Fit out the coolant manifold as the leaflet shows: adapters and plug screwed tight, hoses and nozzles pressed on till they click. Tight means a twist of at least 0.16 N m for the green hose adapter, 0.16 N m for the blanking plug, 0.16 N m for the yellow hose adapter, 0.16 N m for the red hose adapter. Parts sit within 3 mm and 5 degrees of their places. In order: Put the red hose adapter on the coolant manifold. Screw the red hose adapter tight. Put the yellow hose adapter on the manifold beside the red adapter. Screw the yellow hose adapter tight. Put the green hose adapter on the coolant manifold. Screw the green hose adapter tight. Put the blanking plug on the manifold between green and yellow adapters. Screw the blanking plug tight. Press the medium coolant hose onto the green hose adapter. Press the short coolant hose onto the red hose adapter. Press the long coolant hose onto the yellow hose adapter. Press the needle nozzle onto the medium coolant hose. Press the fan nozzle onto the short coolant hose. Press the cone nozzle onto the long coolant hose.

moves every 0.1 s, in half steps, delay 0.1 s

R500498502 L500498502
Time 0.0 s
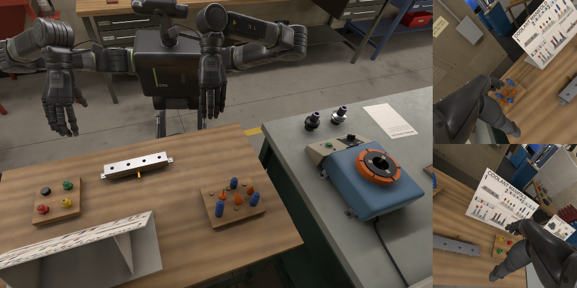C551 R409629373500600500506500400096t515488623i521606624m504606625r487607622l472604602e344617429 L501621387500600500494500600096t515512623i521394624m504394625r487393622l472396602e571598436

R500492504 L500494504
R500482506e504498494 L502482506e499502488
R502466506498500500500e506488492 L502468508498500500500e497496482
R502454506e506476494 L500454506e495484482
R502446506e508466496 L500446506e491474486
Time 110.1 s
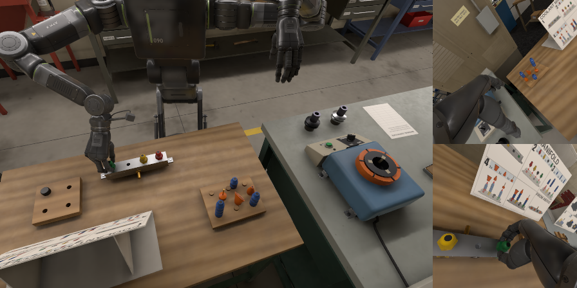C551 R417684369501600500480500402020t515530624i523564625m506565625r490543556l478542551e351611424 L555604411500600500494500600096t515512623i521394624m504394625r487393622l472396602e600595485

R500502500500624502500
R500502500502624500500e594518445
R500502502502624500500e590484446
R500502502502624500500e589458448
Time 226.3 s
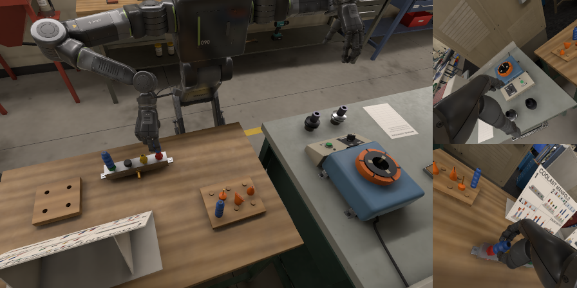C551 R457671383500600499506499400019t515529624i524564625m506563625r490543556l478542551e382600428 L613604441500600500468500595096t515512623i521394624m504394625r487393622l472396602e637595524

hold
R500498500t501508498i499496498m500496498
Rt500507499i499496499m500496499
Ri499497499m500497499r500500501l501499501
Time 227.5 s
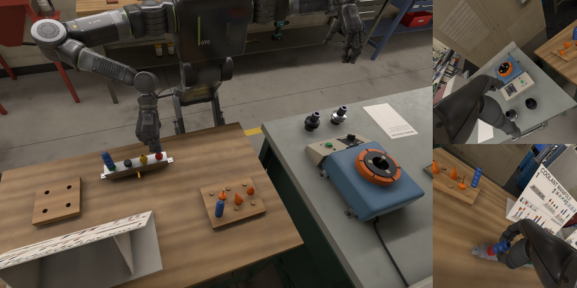C551 R458671383500600500506500400021t515528624i524564625m506563625r490542558l478541553e382600427 L613604441500600500468500595096t515512623i521394624m504394625r487393622l472396602e637595524

R500502496m500494498r500501498
R500508496l500501499
R501512497
R500516500
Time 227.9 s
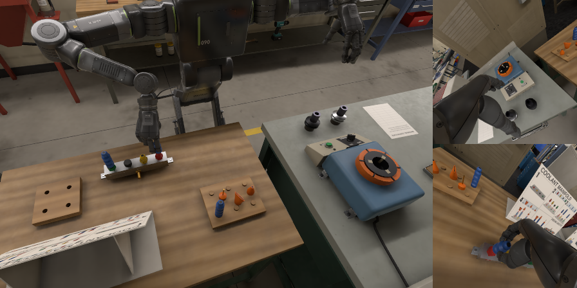C551 R458671382500600500506500400020t515529624i524564625m507563625r490543557l478541552e383600427 L613604441500600500468500595096t515512623i521394624m504394625r487393622l472396602e637595524

R500516500t500510497m499495498
R499516498i499495499l500500499
R499516498
hold
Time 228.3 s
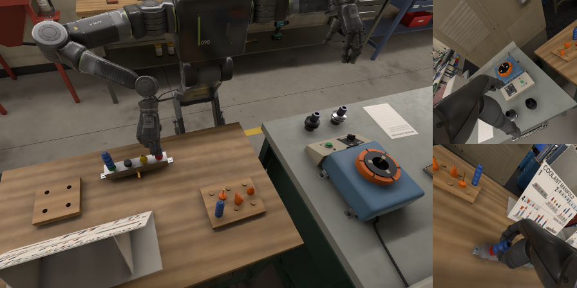C551 R458675382500600500506500400020t515529624i524564625m506563625r490543556l478542551e383601426 L613604441500600500468500595096t515512623i521394624m504394625r487393622l472396602e637595524

R500504500t501511497
Rl501500500
Rt501512497i500494498m500495498
hold
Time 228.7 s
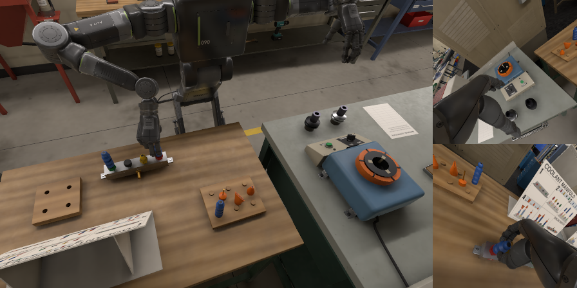C551 R458676382500600500506500400020t515529624i523564625m506563625r490543556l478542551e383601425 L613604441500600500468500595096t515512623i521394624m504394625r487393622l472396602e637595524

Rt502519494i499491497m500491496l500500501
Rt503526491i498488496m500488495
R500504500
R500510500t503526490i498487496m500488495
R502516499t503526491l501500500
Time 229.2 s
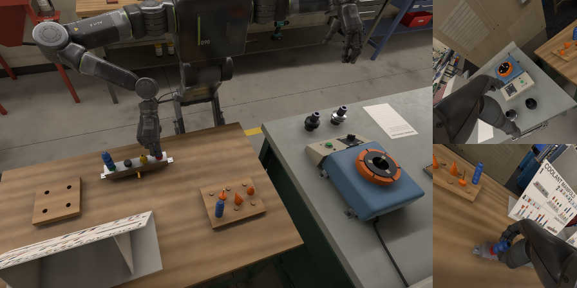C551 R458676382500600500506500400018t515530624i524563625m506563625r490543556l478542551e383601425 L613604441500600500468500595096t515512623i521394624m504394625r487393622l472396602e637595524

R502522499t503525491i498488496
R499526498e508498488
R499530498e508498488
Rt503524492i498490497m499489496e509504490
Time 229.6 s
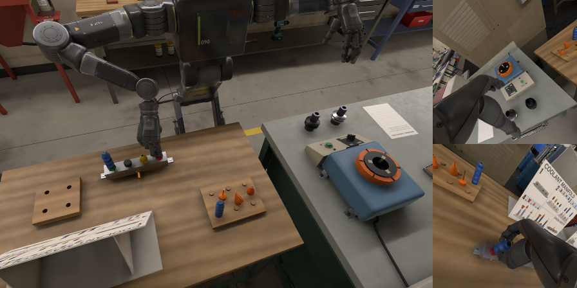C551 R458677382500600499506499400018t514529624i524562625m506562624r490543556l478542551e384601425 L613604441500600500468500595096t515512623i521394624m504394625r487393622l472396602e637595524

R500528500t503525491i498489497
R498528501t504526491m500489496
hold
Rt504527490m500488496
hold
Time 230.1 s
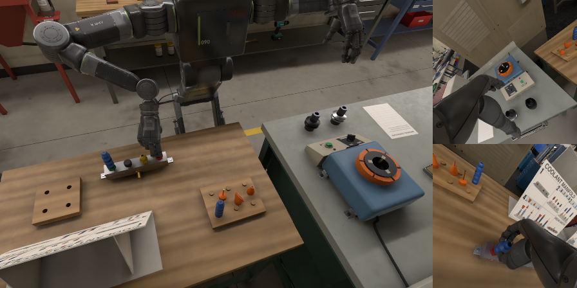C551 R458677382500600499506499400018t513529624i524561625m505562624r490543556l478542551e384601424 L613604441500600500468500595096t515512623i521394624m504394625r487393622l472396602e637595524

hold
R497516499
R497508499
R497498499
R498492501
R500492500t504525491m500489495
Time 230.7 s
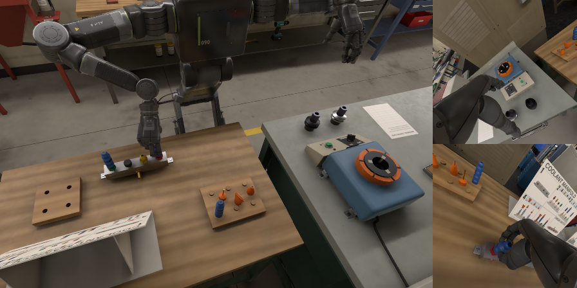C551 R458677382500600500506500400018t513529624i524562625m505562624r490543556l478542551e384601425 L613604441500600500468500595096t515512623i521394624m504394625r487393622l472396602e637595524

Rt504524492m500489495
Rt503522493i498490497m500489496
Rt503521493m500490496
Rt502520494i498491497
Rt501510497i499495498m500495498
R502498499t500500499i500499500m500499500
Rt500499500i500501500m500501500
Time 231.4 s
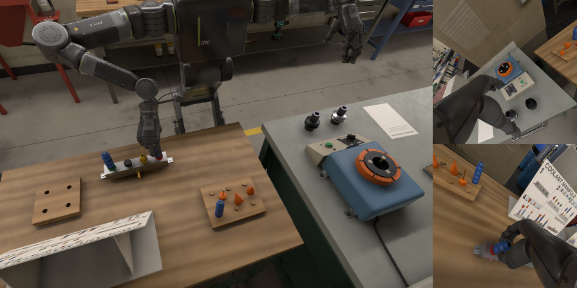C551 R458676382500600500506500400019t514529624i524562625m505563625r490543556l478542551e384601425 L613604441500600500468500595096t515512623i521394624m504394625r487393622l472396602e637595524

Rt500499500i500502500m500502500
R500492500t500499500i500503500m500502500
R500480500t500498500i500503500m500503500
R501462497t501494500i500508500m500507500r500499502l500498502
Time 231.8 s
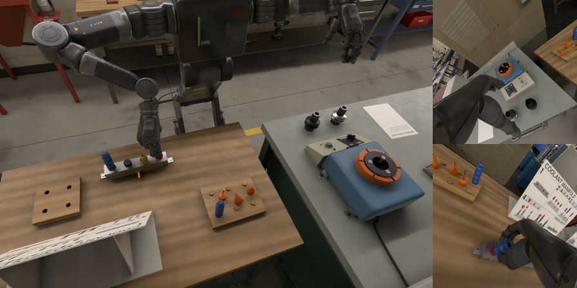C551 R458676382500600500506500400023t513527624i525564625m505565625r490543556l478542551e384601425 L613604441500600500468500595096t515512623i521394624m504394625r487393622l472396602e637595524

R504442494500498500500i499507500r500498506l500499503
R516436482500494500500m501505500r500499505l501498506
R537440464500490500500t501499500r500499503
R559454441500488500500r500500502l500500503
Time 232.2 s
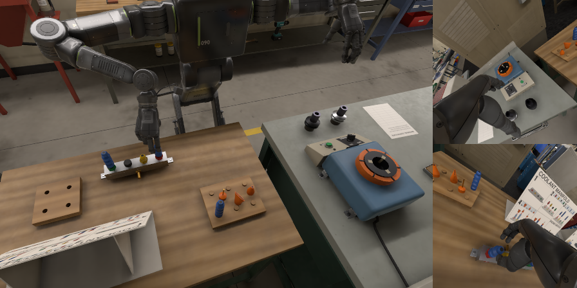C551 R459666381500600500507500400036t514521624i524572625m506572625r490541561l478540555e383599427 L613604441500600500468500595096t515512623i521394624m504394625r487393622l472396602e637595524

R574470426501488502500r500500502l500500502e564470421
R582484418500488500500r500500502l500500502e574472419
R587492415500486500500r500500502e582474422
R585498416500486500500r500500502e583484430
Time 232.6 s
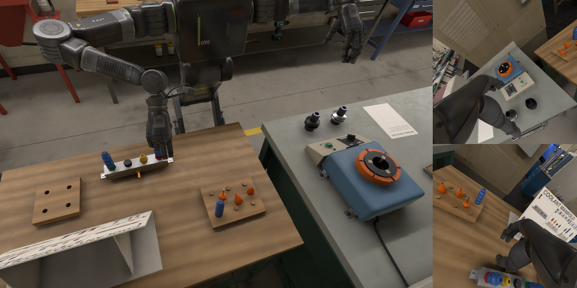C551 R473659368500600500516500401036t515521624i524572625m506572625r490541563l479540558e394594413 L613604441500600500468500595096t515512623i521394624m504394625r487393622l472396602e637595524

R584498417500486500500
R584498417497486499500r500499501
R583500420497486499500r500499501l500499500
R583500420499486498500
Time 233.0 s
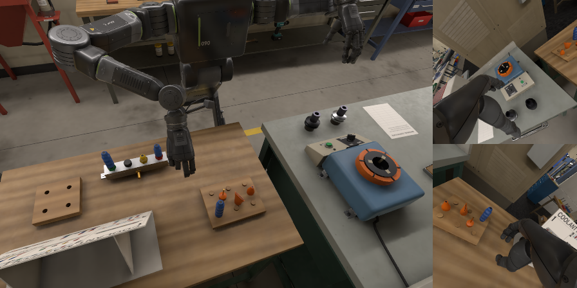C551 R490659352499600500525501403036t515521624i524572625m506573625r490541565l479540559e410591401 L613604441500600500468500595096t515512623i521394624m504394625r487393622l472396602e637596523

R582502418499488498500
R577508422497488499500
R570520430497488499500
R554528445497490499500
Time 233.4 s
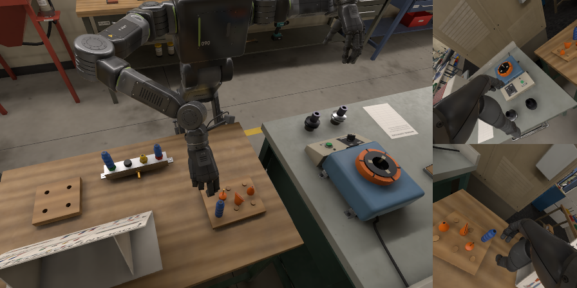C551 R507660336500600500534500406036t515521624i524572625m506573625r490540566l478539559e429593393 L613604440500600500468500595096t515512623i521394624m504394625r487393622l472396602e637596524

R532536464499492498500
R513532481
R501522493
hold
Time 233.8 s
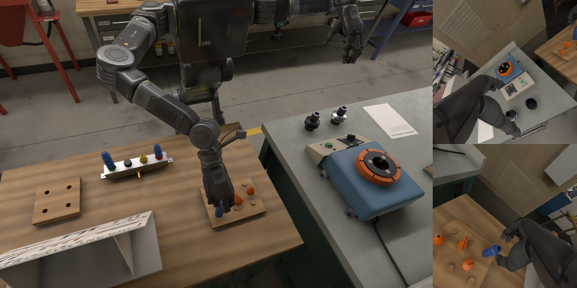C551 R515666328500600500539500408036t515521624i524572625m506573625r490540566l478539559e439598390 L613604440500600500468500595096t515512623i521394624m504394625r487393622l472396602e637596524

R496502502
hold
R496500502500498500500
hold
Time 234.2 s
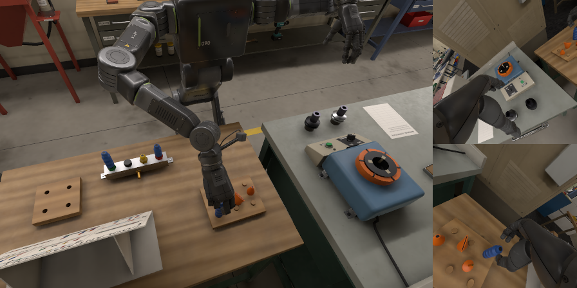C551 R515667328500600500539500408036t515521624i524572625m506573625r490540566l478539559e440598390 L613604440500600500468500595096t515512623i521394624m504394625r487393622l472396602e637596524

hold
R496502502
R496508502
R496518502
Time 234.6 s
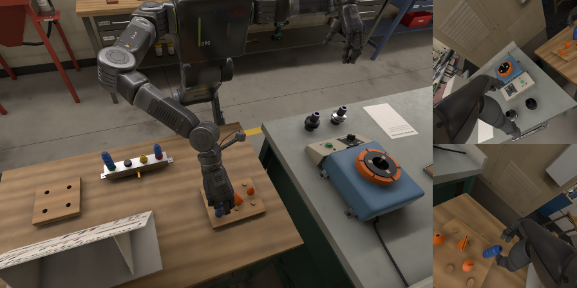C551 R515668328500600500540500408036t515521624i524572625m506573625r490540566l478539559e440599390 L613604440500600500468500595096t515512623i521394624m504394625r487393622l472396602e637596524

R496528502
R496532502
R496530500
R496524500
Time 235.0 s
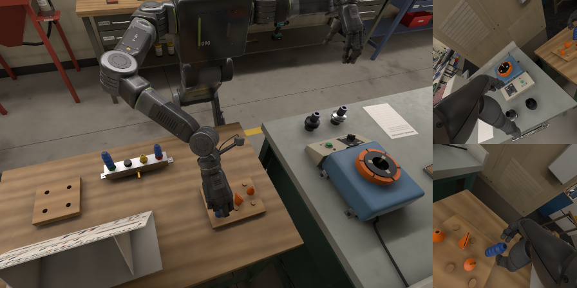C551 R515673328500600500540500408036t515521624i524572625m506573625r490540566l478539559e440601390 L613604440500600500468500595096t515512623i521394624m504394625r487393622l472396602e637596524

R496518502
hold
R498502501
hold
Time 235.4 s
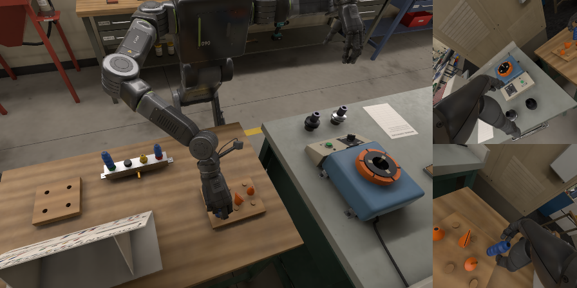C551 R515677328500600500540500408036t515521624i524572625m506573625r490540566l478539559e441603390 L613604440500600500468500595096t515512623i521394624m504394625r487393622l472396602e637596524

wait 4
R496496502
hold
R496496502
hold
hold
Rt500504500i500495500m500495500
hold
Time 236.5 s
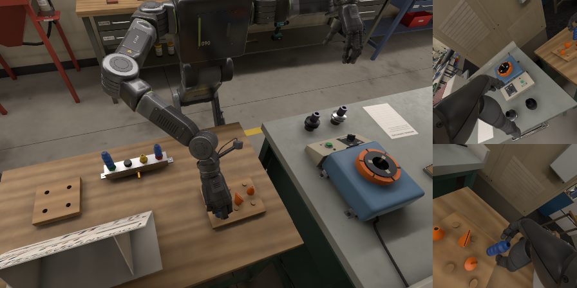C551 R515677328500600500540500408036t515521624i524572625m506572625r490540566l478539559e440603390 L613604440500600500468500595096t515512623i521394624m504394625r487393622l472396602e637596524

Rt500504500i500495500m500495500
Rt500503500i500495500m500495500
Rt500503500i500495500m500495500
Rt500503500
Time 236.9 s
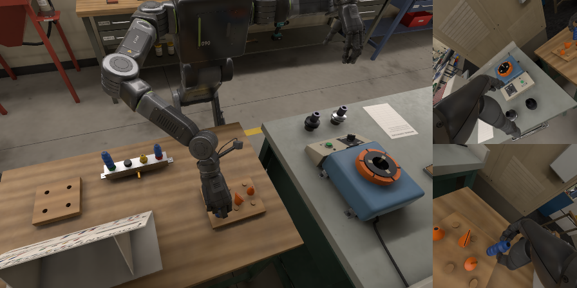C551 R515677328500600500540500408025t515526624i524566626m506566625r490540566l478539559e440603390 L613604440500600500468500595096t515512623i521394624m504394625r487393622l472396602e637596524

Rt500501500i500499500
Rt501511497i499494498m500495498r500500499
Rt502522493i498488496m499490495r500500497l501501498
Rt502526491i498486496m499489495
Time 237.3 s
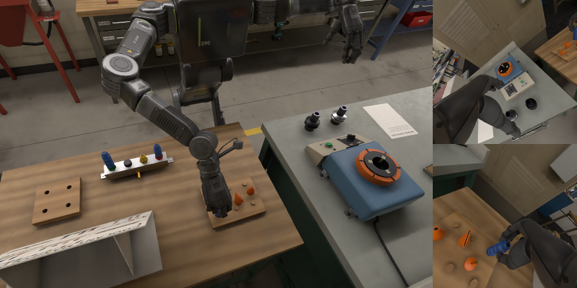C551 R515677328500600500540500408021t515528624i524564625m506563625r490540566l478539559e440603390 L613604440500600500468500595096t515512623i521394624m504394625r487393622l472396602e637596524

R497490503498502501500t502522493i498488496r500500497l501501497
R495478504498504501500i498487496r500500497
R488456508500506500500t502519494i498488496m500491497r500500497l500500498
R474436516500510500500t502517495i498490497m500493498r500500497l500500498e471460504
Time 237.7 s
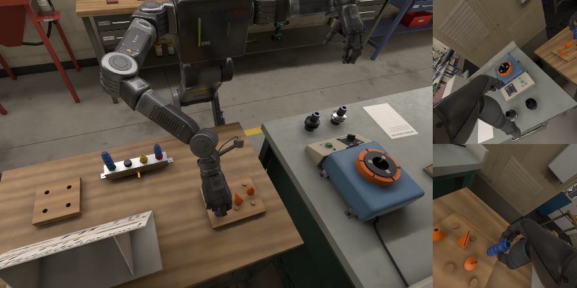C551 R514674328500600499538499408019t515529624i524563625m506562624r490540562l479540556e440602390 L613604440500600500468500595096t515512623i521394624m504394625r487393622l472396602e637596524

R457426532500514500500t502515496i499491497m500494498r500500497l500500498e448450512 Le500496504
R434432549500518500500t501513497i499492498m500495498l500501498e428454521
R417442559502518499500t501511497i499493498m500496498r500501498l500501498e413458530
R407466566502518499500t501510497r500501498l500501498e407476537
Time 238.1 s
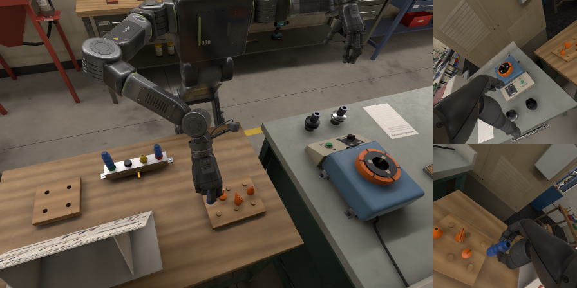C551 R505661335500600499529499404019t515528624i524563626m506562625r490540559l479540553e430594392 L613604440500600500468500595096t515512623i521394624m504394625r487393622l472396602e637595524

R404478569502518499500t501509498i499494498m501497499l500501498 Le500500500
R403488572500518500500r499501499
R403494572501518502500t501511497i499493498
R403502572503518501500t501512497m500496498r499501499
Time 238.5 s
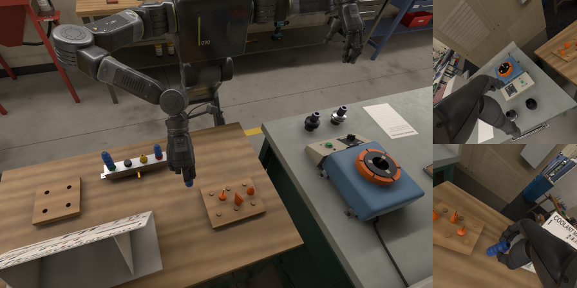C551 R487657348501600498517498402020t515528624i524563625m507562625r490541557l478542551e412590400 L613604440500600500468500595096t515512623i521394624m504394625r487393622l472396602e637595524

R402500570503518501500r500502499
R402500570503520501500
R402500570503520501500
R403500572503518501500
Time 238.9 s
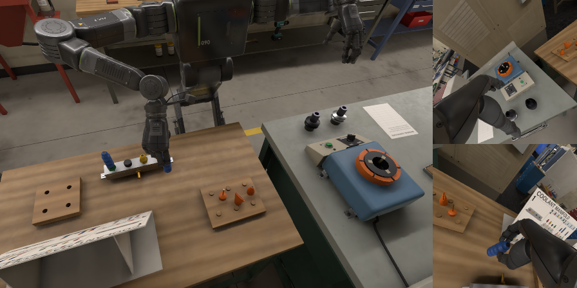C551 R468657361500600499504499400020t515528624i524563625m507562625r490543556l478542551e395592412 L613604441500600500468500595096t515512623i521394624m504394625r487393622l472396602e637595524

R405502568500518500500t501512497
R414502562500516500500
R429506551501514502500
R447512539503510501500
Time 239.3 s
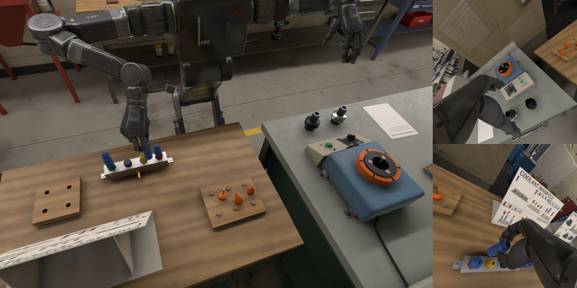C551 R450657374501600499493499400020t515528624i524563625m507562625r490543556l478542551e381597430 L613604441500600500468500595096t515512623i521394624m504394625r487393622l472396602e637595524

R469514523503506501500
R486512508
R497506499501502502500
hold
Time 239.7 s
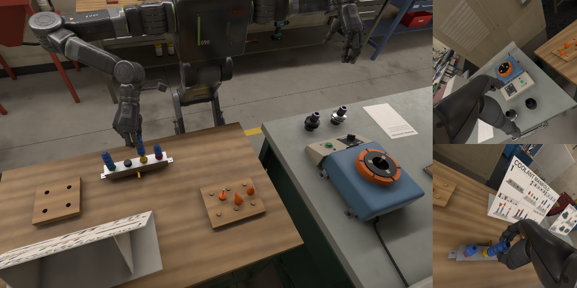C551 R444660378500600500489500401020t515528624i524563625m507562625r490543556l478542551e376600439 L613604441500600500468500595096t515512623i521394624m504394625r487393622l472396602e637595524

hold
R500498500
hold
hold
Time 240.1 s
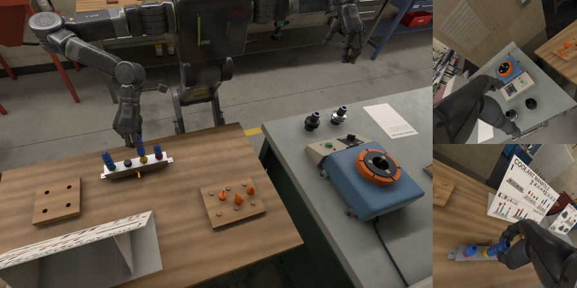C551 R444660378500600500488500401020t515528624i524563625m507562625r490543556l478542551e376600438 L613604441500600500468500595096t515512623i521394624m504394625r487393622l472396602e637595524

R500504496500500496500t502513497
R499508492499500494500
R498514495499500494500
R499514498
